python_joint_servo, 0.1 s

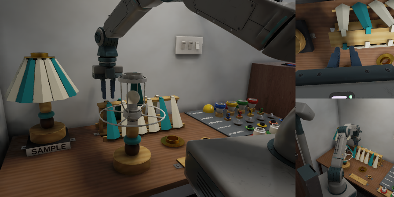R joints -41 55 -11 64 10 61 16, 601 373 950, 1 0 -100, 23 -97 0, 22. Torso joints 569. Base. Camera -206 389 1157, 94 -21 -26, -21 -98 2
arm.servo_j([-0.708, 0.959, -0.201, 1.125, 0.181, 1.068, 0.276])
arm.gripper.move(0.022)
torso.move(0.569)
base.move(0.000, 0.000, 0.000)

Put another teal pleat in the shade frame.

arm.servo_j([-0.707, 0.971, -0.198, 1.135, 0.182, 1.047, 0.275])
